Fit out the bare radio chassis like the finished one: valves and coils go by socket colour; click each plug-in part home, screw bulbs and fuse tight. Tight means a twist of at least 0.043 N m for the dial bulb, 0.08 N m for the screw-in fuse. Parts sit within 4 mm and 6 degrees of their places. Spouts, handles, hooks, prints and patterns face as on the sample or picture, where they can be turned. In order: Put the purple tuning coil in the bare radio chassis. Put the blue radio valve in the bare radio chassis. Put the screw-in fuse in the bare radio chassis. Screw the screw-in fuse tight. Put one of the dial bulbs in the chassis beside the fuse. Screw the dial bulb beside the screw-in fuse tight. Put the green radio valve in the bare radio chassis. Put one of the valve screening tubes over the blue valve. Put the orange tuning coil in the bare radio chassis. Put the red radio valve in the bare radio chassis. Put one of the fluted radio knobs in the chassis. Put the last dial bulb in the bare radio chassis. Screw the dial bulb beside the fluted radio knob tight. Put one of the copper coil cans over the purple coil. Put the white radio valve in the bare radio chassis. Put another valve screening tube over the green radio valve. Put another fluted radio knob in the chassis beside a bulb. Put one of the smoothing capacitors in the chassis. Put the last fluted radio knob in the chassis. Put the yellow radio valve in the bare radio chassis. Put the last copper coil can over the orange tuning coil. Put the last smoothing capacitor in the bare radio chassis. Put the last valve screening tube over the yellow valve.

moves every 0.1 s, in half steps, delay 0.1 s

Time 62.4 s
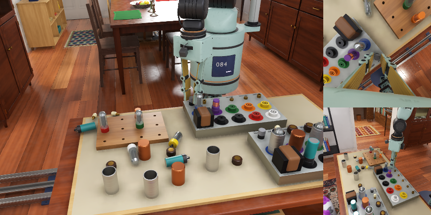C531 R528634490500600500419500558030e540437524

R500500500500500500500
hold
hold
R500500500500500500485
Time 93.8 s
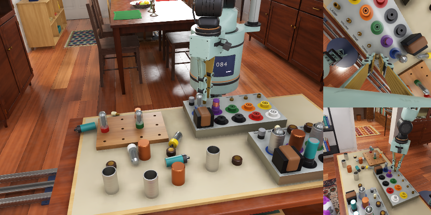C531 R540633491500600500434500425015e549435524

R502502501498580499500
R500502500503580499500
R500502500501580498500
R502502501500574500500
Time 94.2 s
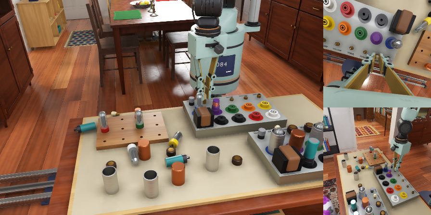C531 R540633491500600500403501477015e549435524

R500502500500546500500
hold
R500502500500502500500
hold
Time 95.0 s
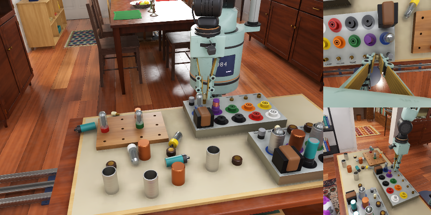C531 R540633491500600500400500506015e549435524

hold
R501500498502494501500
R500500500502464501500
R500500500500434500500
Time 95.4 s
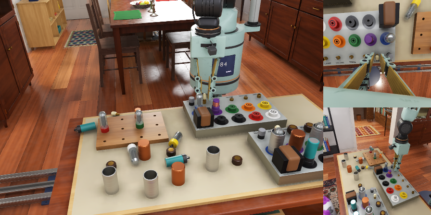C531 R540633491500600500400500500025e549435524

R500500500500422500500
R500498500500420500500
R500500500500420500500
R500500500500420500500
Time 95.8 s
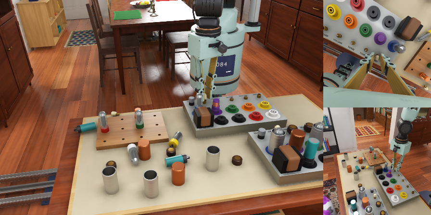C531 R540633491500600500417500444025e549435524

R500500500500418500500
R500500500500418500500
R500500500500420500500
R500500500500420500500
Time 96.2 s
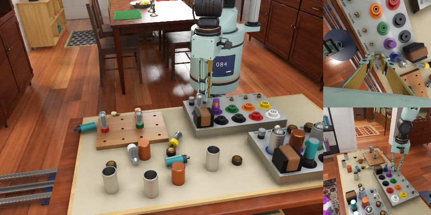C531 R540633492500600500466500406025e549435524

R500500500500420500500
R500500500500420500500
R500500500500420500500
R500500500500420500500
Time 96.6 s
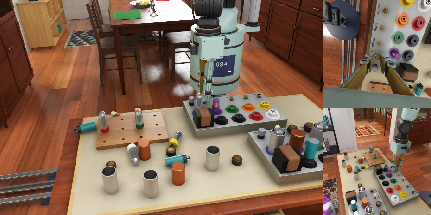C531 R540633492500600500527500404025e549435524

R500500500500420500500
R500500500500420500500
R500500500500420500500
R500500500500420500500
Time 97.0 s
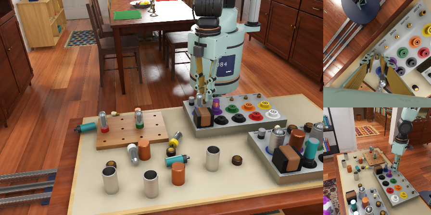C531 R540633492500600500578500437025e549435524

R500500500500418500500
R500500500500418500500
R500500500499420502500
R500500500499420502500
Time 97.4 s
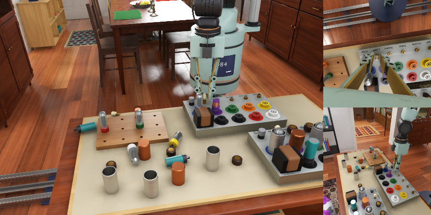C531 R540633491500600500600500494025e549435524

R500500500500420500500
R500500500500420500500
R500500500500420500500
R500500500500420500500
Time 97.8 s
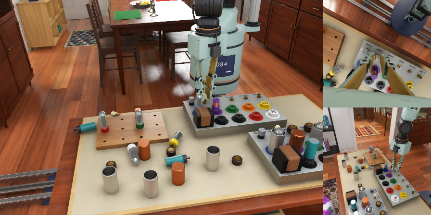C531 R540633492500600500584500554025e549435524

R500502500500420500500
R500500500500420500500
R500500500500420500500
R500500500500420500500
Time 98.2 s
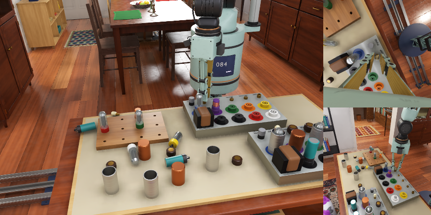C531 R540633491500600500537500593025e549435524

R500500500500420500500
R500500500499420502500
R500500500499420502500
R500500500500420500500
